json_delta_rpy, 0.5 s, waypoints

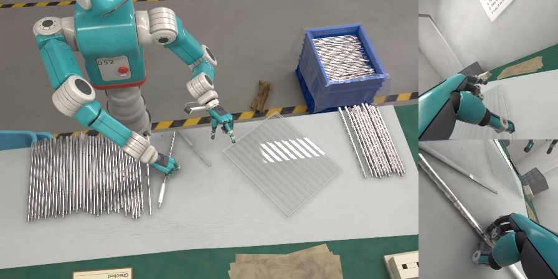R 361 121 0, -1 1 -100, 28 96 0, 11, tips 11 16 72, 11 45 73, 4 29 50, -7 26 44, -14 26 39. L 349 285 121, 64 0 -77, -58 -65 -49, 47, tips 10 7 81, 10 -69 81, 4 -29 49, -7 -27 43, -14 -25 39. Camera 1006 122 1181, -53 10 -84, 15 99 2

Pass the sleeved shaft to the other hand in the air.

{"right": {"position": {"x": 0.1, "y": 0.1, "z": 0.8}, "grip": 0.03, "thumb": {"thumb_x": 0.0, "thumb_y": 6.0, "thumb_z": 0.0}, "index": {"index_x": 0.3, "index_y": -8.9, "index_z": 0.2}, "middle": {"middle_x": 0.0, "middle_y": -0.7, "middle_z": -0.4}, "ring": {"ring_x": 0.0, "ring_y": 0.0, "ring_z": 0.1}, "little": {"little_x": -0.6, "little_y": 0.0, "little_z": -0.4}}, "left": {"position": {"x": 0.0, "y": 0.1, "z": 0.0}, "grip": 0.72, "thumb": {"thumb_x": 0.1, "thumb_y": -0.5, "thumb_z": -0.2}, "index": {"index_x": 0.3, "index_y": 0.3, "index_z": 0.2}, "middle": {"middle_x": 0.0, "middle_y": 0.0, "middle_z": -0.1}, "ring": {"ring_x": 0.0, "ring_y": 0.0, "ring_z": 0.2}, "little": {"little_x": -0.4, "little_y": 0.0, "little_z": -0.3}}}
